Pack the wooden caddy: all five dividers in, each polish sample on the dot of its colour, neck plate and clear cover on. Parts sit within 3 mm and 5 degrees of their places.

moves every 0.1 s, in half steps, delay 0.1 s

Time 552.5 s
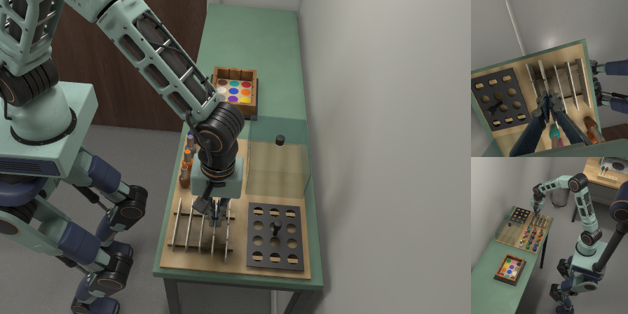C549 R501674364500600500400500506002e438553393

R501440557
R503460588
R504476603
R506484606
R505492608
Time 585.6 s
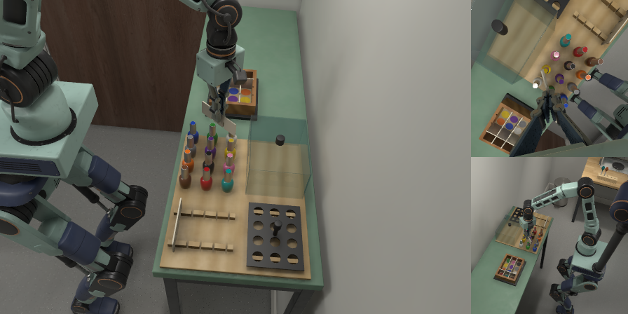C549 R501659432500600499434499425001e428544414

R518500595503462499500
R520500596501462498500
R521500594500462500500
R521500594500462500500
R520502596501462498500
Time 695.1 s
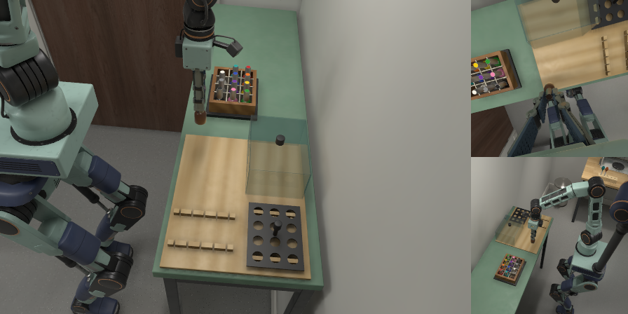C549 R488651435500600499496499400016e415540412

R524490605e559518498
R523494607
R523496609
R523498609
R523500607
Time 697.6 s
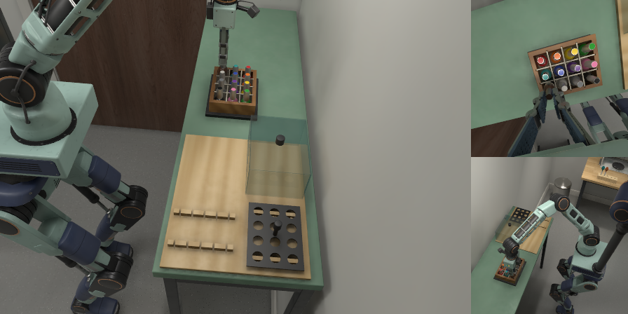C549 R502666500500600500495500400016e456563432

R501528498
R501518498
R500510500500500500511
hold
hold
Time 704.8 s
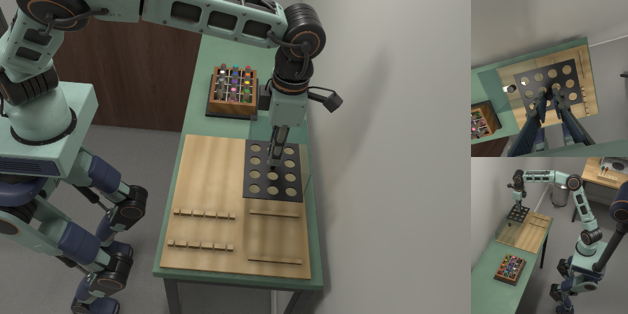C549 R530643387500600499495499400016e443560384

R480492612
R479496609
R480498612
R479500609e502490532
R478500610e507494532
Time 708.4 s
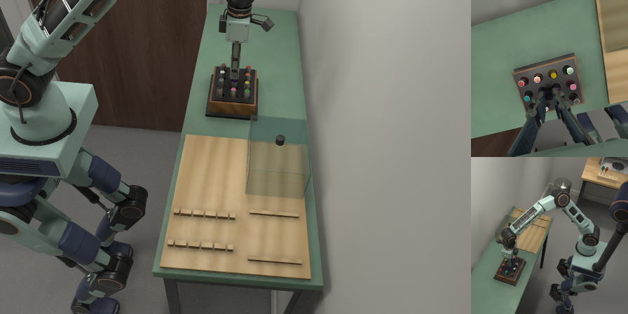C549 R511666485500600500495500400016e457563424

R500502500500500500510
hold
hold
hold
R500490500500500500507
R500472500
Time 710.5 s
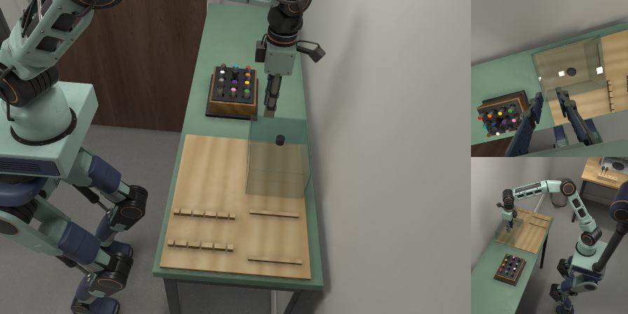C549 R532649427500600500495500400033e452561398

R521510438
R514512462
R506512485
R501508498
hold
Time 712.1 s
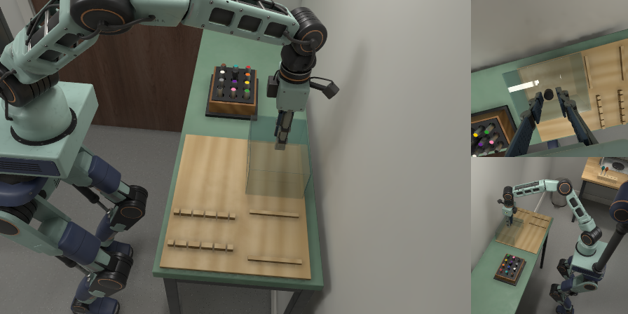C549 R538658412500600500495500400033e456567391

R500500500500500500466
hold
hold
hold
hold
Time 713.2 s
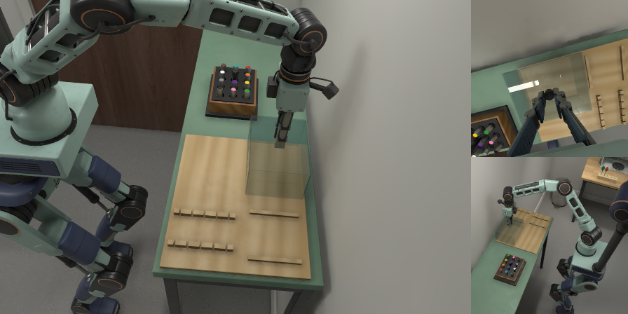C549 R538658412500600500495500400021e456567391

R491436527
R482434550e482476519
R475436569
R471446580
R468454585
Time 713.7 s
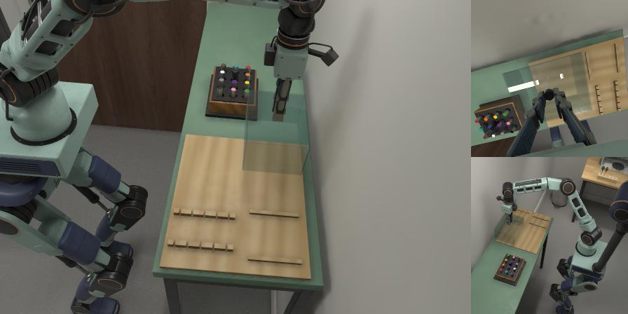C549 R535642422500600500495500400021e451561396

R466460592
R466466592
R466474592
R466478592e496492530
R465482593
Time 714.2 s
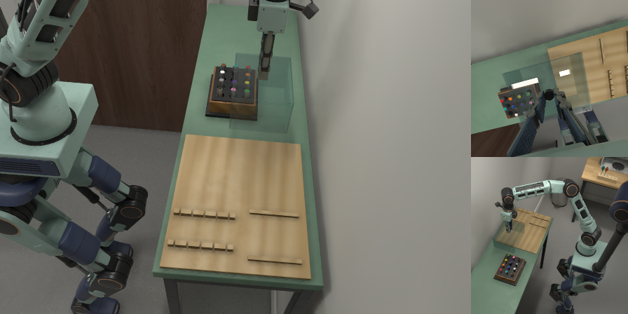C549 R525633446500600499495499400021e447555407

R464484595
R464488595
R467490594
R470494585
R473498572
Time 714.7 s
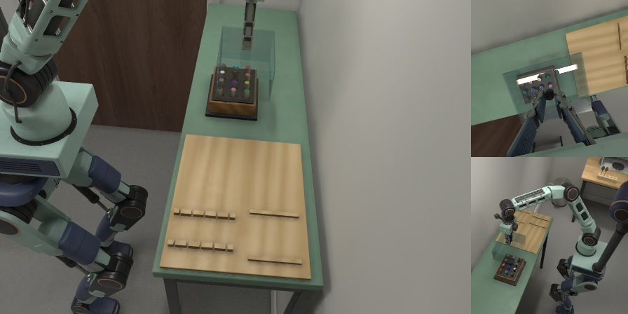C549 R516629472500600499495499400021e447554418

R481506551
R488512532e508506507
R494512515
R498508503
R500502500502500501500
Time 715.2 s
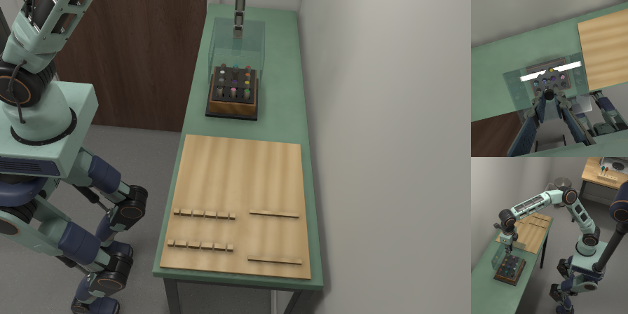C549 R511631484500600499495499400021e449556423

hold
hold
hold
hold
R497510501
R497524501
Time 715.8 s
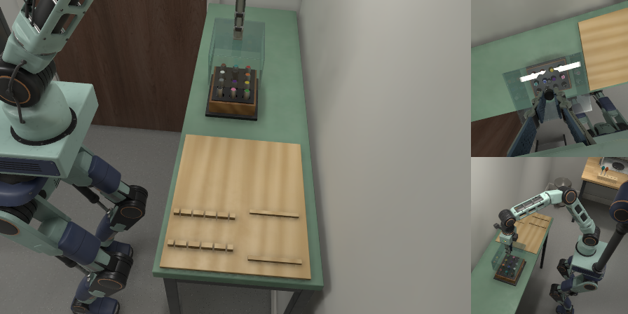C549 R511632484500600500495500400021e449556422

R497538501
R500546500
R500548500
R500544500
R500532500
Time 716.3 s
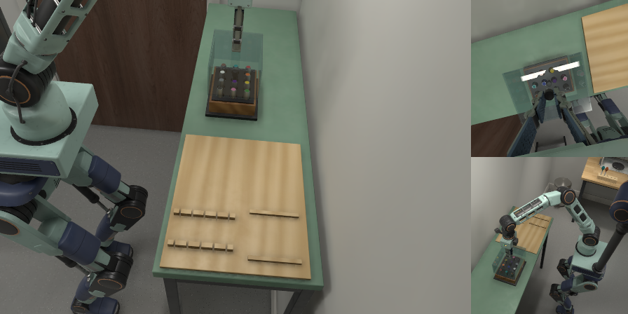C549 R511643484500600500495500400021e451557422

R498524499
R500522500
R500526500
R500530500
R500530500e511510497
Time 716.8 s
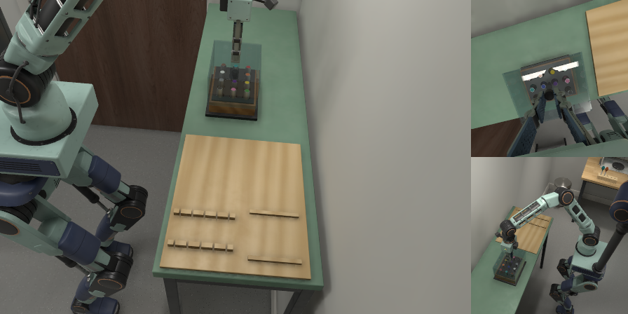C549 R511651485500600500495500400021e453559423

R498526499e511510497
R498518499e505506499
R500510500e504502500
R500504500e502502501
R500502500e500502500
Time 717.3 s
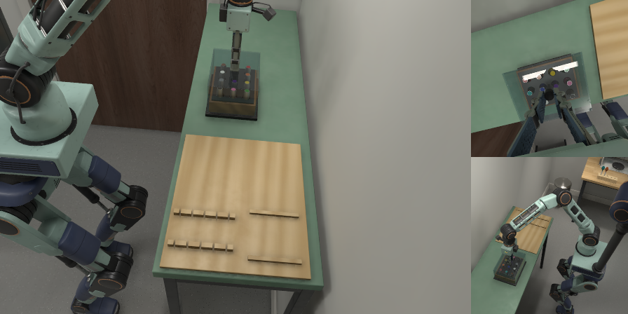C549 R511658485500600500495500400021e455561422

Re501502498
hold
hold
R501502498500500500513
hold
hold
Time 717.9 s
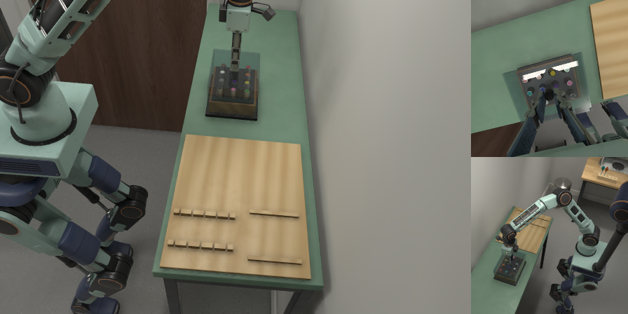C549 R511658485500600500494500400022e455561423

hold
R499490502500500500540
R499474502500500500540
R492452498500500500540
R479434488
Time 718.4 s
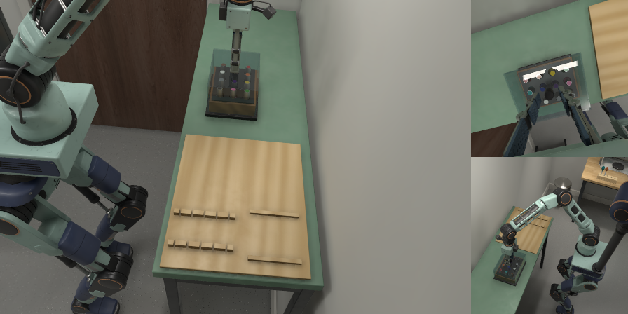C549 R511656485500600500494500400051e454560422

R456438476
R428460464
R416480457e418448470
R414488456
R428494461
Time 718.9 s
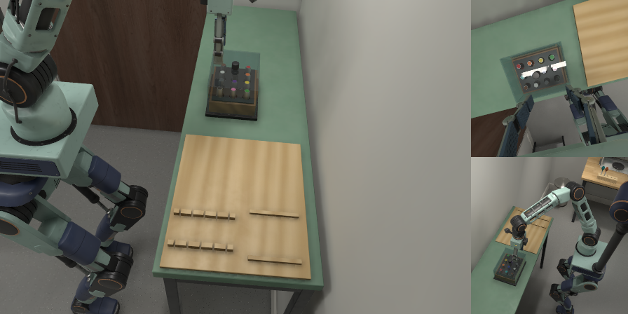C549 R497643477501600500494500400080e438548417

R446496473
R468498483
R486500492
hold
R500500500
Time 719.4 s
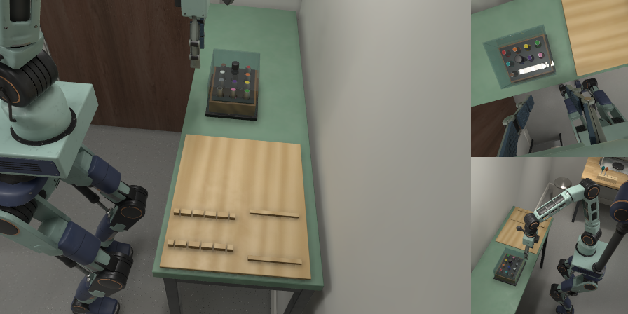C549 R484642470500600500494500400080e422542416

hold
hold
hold
hold
hold
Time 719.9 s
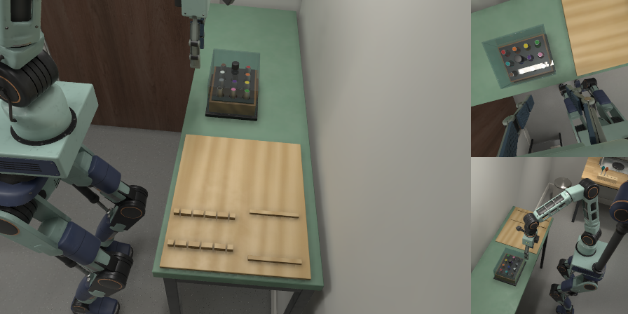C549 R484642470500600500494500400080e423542416

hold
hold
hold
hold
hold
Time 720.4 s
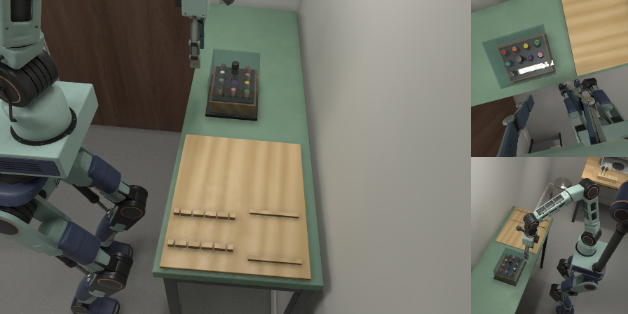C549 R484642470500600499494499400080e423542416

done
